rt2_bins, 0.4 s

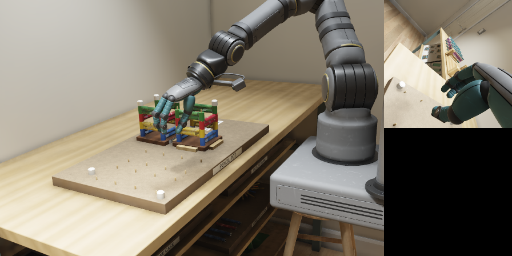R 359 275 947, 21 22 -95, 33 90 28, 27, tips 13 20 105, 18 59 106, 3 59 106. Base. Camera -145 999 1230, 50 -81 -31, -86 -52 -5

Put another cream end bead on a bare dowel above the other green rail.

0 113 164 111 139 117 143 171 128 128 128 128 128 128 128 128 128 128 128 128
